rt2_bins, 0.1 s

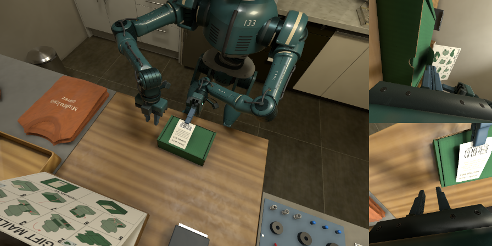R 528 -141 944, 11 1 -99, -4 100 0, 28. L 440 -22 901, 99 4 -16, 16 0 99, 0. Base. Camera 872 135 1594, -51 -20 -84, -44 90 5

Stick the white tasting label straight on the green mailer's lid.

0 130 147 124 128 128 128 190 127 128 124 128 128 128 255 128 128 128
